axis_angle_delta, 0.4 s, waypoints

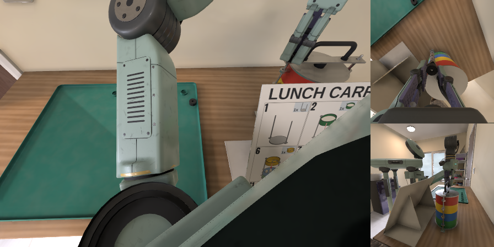R 370 -439 235, 0 0 -100, 42 -91 0, 25. Base. Head -33 55. Camera 217 -39 437, 48 -31 -82, -54 -84 0

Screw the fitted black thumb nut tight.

position: -0.1 0.0 0.0; rotation: -0.01 0.00 -1.00 6.2; gripper: 4.0
base: 0.0 0.0 0.0
